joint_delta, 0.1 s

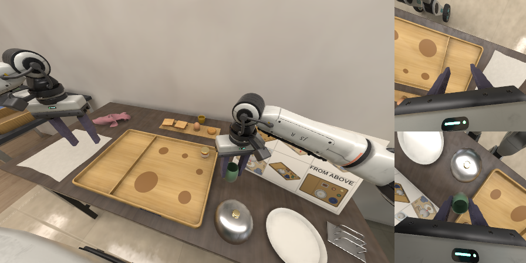R joints 80 13 -79 91 -99 99 -127, 442 -12 959, 0 -1 -100, -40 92 -1, 47. L joints 127 89 -115 99 -88 103 -144, 364 522 1037, 0 0 -100, -45 89 0, 64. Torso joints 397. Base. Head 17 40. Camera 151 25 1376, 73 22 -64, 29 -96 0

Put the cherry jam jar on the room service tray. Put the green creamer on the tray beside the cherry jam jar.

R513419491400494483458495 L500500500499501500499500 B500500500 E499500
